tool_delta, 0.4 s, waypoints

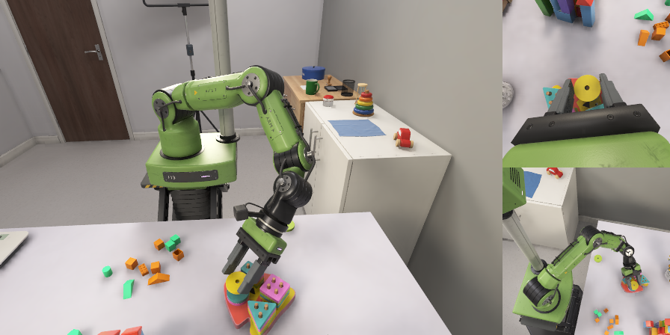R -43 484 362, -55 72 -42, -61 0 79, 49. Camera 559, -1 51 86, 100 3 0

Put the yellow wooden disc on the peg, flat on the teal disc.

R495500506500500500491
